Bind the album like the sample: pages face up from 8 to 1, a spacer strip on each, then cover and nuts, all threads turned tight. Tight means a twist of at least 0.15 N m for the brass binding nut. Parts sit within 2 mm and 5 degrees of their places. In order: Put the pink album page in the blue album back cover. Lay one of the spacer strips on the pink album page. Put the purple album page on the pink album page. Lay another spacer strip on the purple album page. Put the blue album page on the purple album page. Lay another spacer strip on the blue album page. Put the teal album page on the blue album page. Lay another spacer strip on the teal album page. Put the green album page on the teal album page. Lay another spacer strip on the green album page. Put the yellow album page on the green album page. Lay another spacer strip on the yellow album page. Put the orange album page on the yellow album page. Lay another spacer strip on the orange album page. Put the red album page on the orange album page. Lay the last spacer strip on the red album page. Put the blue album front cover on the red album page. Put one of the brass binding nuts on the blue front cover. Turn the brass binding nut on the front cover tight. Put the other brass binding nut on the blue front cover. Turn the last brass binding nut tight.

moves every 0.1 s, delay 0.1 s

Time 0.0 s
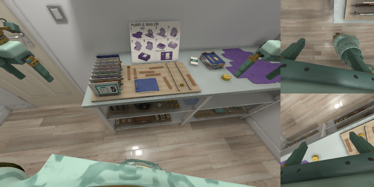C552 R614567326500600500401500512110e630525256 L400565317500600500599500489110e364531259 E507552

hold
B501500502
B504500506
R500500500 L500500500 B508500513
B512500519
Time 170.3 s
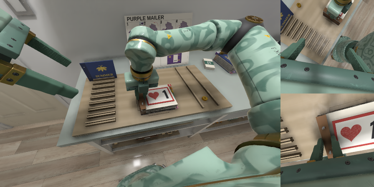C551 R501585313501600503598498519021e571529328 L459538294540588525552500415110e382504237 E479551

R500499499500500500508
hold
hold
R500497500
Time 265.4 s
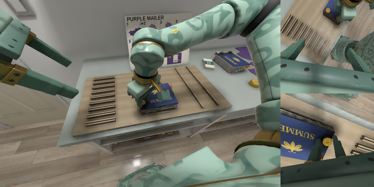C551 R503584305499600500430499429022e573515324 L459539294540588525552500415110e381504237 E479551

hold
R500499499499505500500
R500499500499526500500
R501499500498546500500
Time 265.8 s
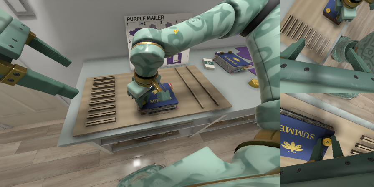C551 R503584305499600499425499433022e573516325 L459539294540588525552500415110e381504237 E479551

R501499500498556500500
R501500500498558499500
R501500500498559499500
R501499500498559499500
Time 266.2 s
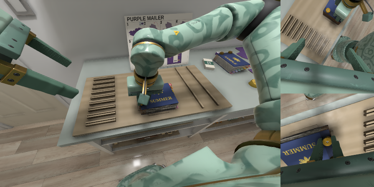C551 R503584305499600500400499507022e573519326 L459539294540588525552500415110e382504237 E479551

R501499500498558499500
R502500500498558499500
R502500500498558499500
R502500500498559499500
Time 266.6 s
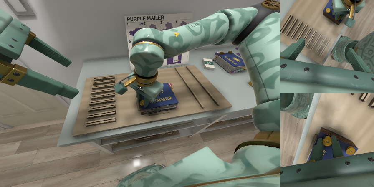C551 R503584305498600500438499579022e574523326 L459539294540588525552500415110e382504237 E479551

R502500500498559499500
R502500500498558499500
R502500500497558499500
R502500500497558499500
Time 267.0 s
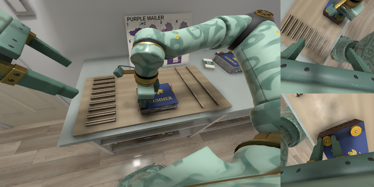C551 R503584305498600500517500599022e574527327 L459539294540588525552500415110e382504237 E479551

R502500500497558498500
R502500499497558498500
R502500499498559499500
R502500500498559499500
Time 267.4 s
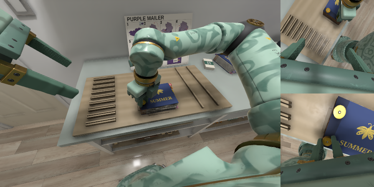C551 R503584305499600500585501553022e573532328 L459539294540588525552500415110e382504237 E479551

R502500500498558499500
R503500500498558499500
R503500500498558499500
R502500500497558499500
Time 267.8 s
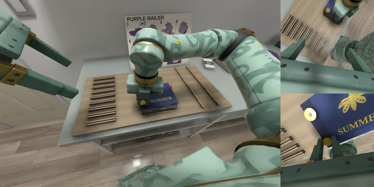C551 R503584305498600500596502473022e573538328 L459539294540588525552500415110e382504237 E479551

R502500500498558499500
R503500500498559498500
R503500500498559498500
R503500500498553499500
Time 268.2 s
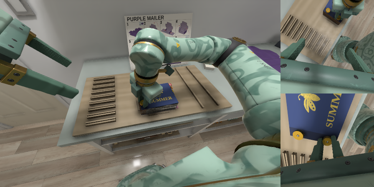C551 R503584305498600500544501410022e572544328 L459539294540588525552500415110e382504237 E479551

R503500500499533499500
hold
R502500500499502499500
hold
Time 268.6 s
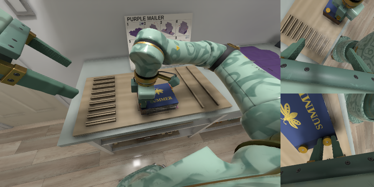C551 R503584305498600500506500400022e571546328 L459539294540588525552500415110e382504237 E479551

R501500500500500500500
hold
hold
hold
R500500500500500500500
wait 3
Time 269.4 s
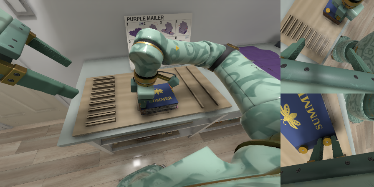C551 R503584305498600500504500400022e571546328 L459539294540588525552500415110e381504237 E479551

R500500500500500500500
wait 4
R500500500500500500511
hold
hold
hold
R501499499500486500500
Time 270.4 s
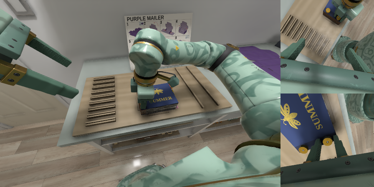C551 R502584305498600500504500400033e571546328 L459539294540588525552500415110e382504237 E479551

R502499499501464500500
R502499500502448500500
R501499500502442501500
R500499500501442501500
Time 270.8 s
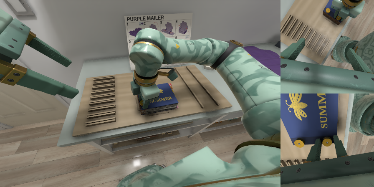C551 R503584305499600500555500417033e572541328 L459539294540588525552500415110e381504237 E479551

R500500499501442501500
R500500499502442501500
R500499499502442501500
R500499499502442501500
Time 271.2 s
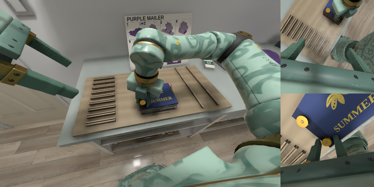C551 R503584305499600499599501485033e573535328 L459539294540588525552500415110e381504237 E479551

R500499500502442501500
R500500500502442501500
R500499499502442501500
R500499499502442501500
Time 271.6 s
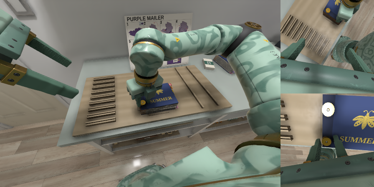C551 R503584305499600499577501564033e573530328 L459539294540588525552500415110e381504237 E479551

R500499499502442501500
R500500499502442501500
R500500500502442501500
R500499500502442501500
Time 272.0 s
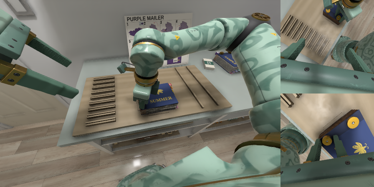C551 R503584305499600500504500600033e573526327 L459539294540588525552500415110e381504237 E479551

R500499500502442501500
R500499499501442501500
R500500499501442501500
R500500499502442501500
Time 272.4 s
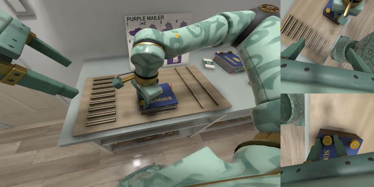C551 R503584305499600499429500570033e573522326 L459539294540588525552500415110e381504237 E479551

R500500499503442501500
R500499499502442501500
R500499500502442501500
R500499500502442501500
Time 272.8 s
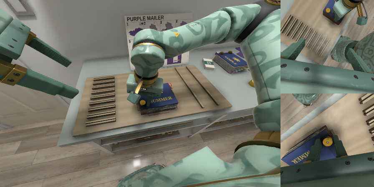C551 R503584305498600499400498494033e573519325 L459539294540588525552500415110e381504237 E479551

R501499499502442500500e499487497
R500500499502454500500
R500500500501476500500
hold
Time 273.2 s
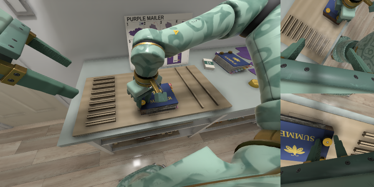C551 R503585305499600500429499430033e573515325 L459539294540588525552500415110e381504237 E479551

hold
hold
R500499499500501500468
hold
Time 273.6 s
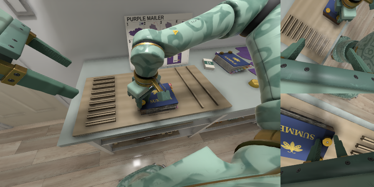C551 R503585305499600499430499429033e573515324 L459539294540588525552500415110e381504237 E479551

hold
hold
hold
hold
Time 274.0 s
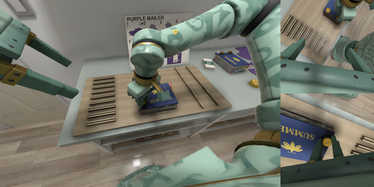C551 R503585305499600499429499429022e573515324 L459539294540588525552500415110e381504237 E479551

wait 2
R500499500500511500500
R500499500499532500500
R500499500498548500500
R501500500498553500500
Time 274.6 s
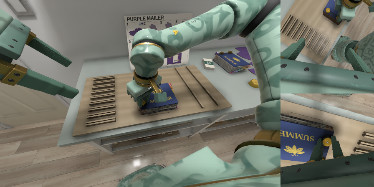C551 R503584305499600500412499453022e573517325 L459539294540588525552500415110e382504237 E479551

R501500500498553499500
R501500501498554499500
R501499501498554499500
R501500501499554499500
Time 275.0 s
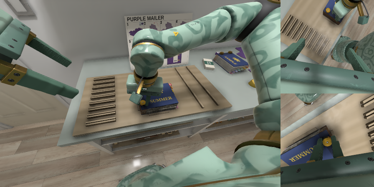C551 R503584305499600499404499527022e573520326 L459539294540588525552500415110e382504237 E479551

R502500500499554499500
R502500500498554499500
R502500500498554499500
R502500500498554499500
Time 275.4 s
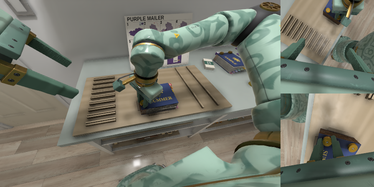C551 R503584305498600499450500587022e574524327 L459539294540588525552500415110e382504237 E479551

R503500500498554499500
R503500500497554499500
R503500500497554498500
R503500500497554498500
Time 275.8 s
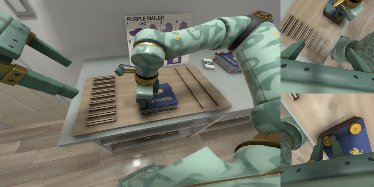C551 R503584305498600500525501597022e574528327 L459539294540588525552500415110e382504237 E479551

R503500500498554498500
R503500500498554499500
R503500500498554499500
R503500500498554499500
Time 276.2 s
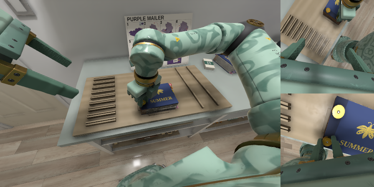C551 R503584305498600500585502552022e573532328 L459539294540588525552500415110e382504237 E479551

R502500500498549499500
R502500500498540499500
R502500500498533499500
R502500500499530499500
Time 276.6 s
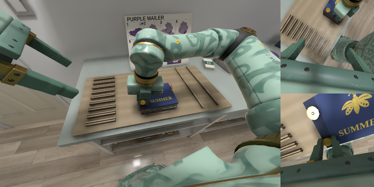C551 R503584305498600500600502491022e573536328 L459539294540588525552500415110e382504237 E479551

R502500500499530499500
R502500500499530499500
R502500500499530499500
R502500500499530499500
